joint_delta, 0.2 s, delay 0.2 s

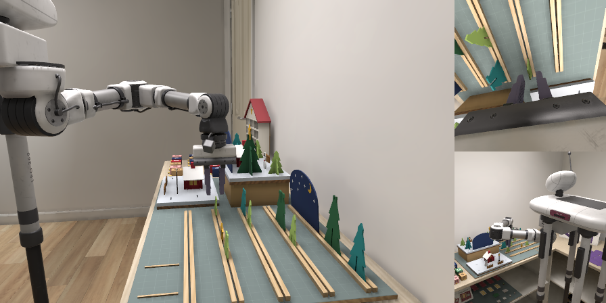R joints -67 97 93 122 86 84 36, 648 42 84, 0 0 -100, -100 1 0, 24. Torso joints 642. Base. Camera 571 -772 334, 13 98 -17, 99 -14 -1

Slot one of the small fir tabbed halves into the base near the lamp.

R502494512500512493499500
